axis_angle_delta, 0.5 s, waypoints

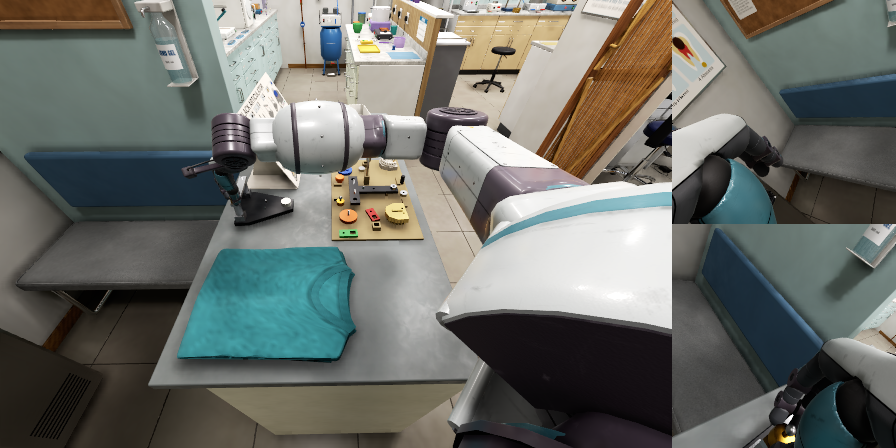R 766 -272 108, 6 -1 -100, 97 -23 6, 16, tips 21 40 153, 34 76 154, 9 76 154. L 721 175 467, 1 0 -100, -100 0 -1, 119, tips 22 14 152, 30 -130 154, 6 -130 154. Base. Head -47 45. Camera 169 -59 569, 48 -51 -71, -73 -68 0

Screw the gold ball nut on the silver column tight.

right position: 0.0 0.1 0.1; rotation: -0.02 0.03 -1.00 9.9; gripper: 0.1; thumb: 0.4 2.3 -0.8; index: -0.2 -1.1 -0.4; middle: 0.0 -1.1 -0.5
left position: 0.0 0.0 0.0
